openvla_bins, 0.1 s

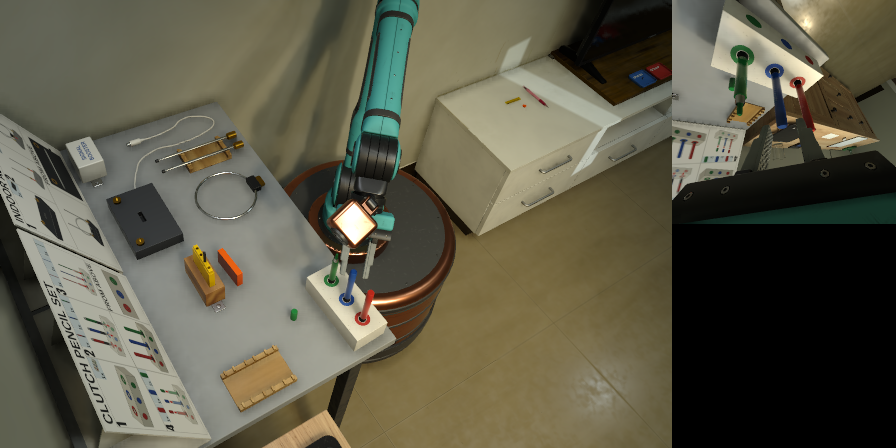R 36 90 1203, -17 96 20, 98 17 2, 34. Camera 1152, 12 -61 -78

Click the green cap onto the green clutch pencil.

118 134 118 129 123 122 78
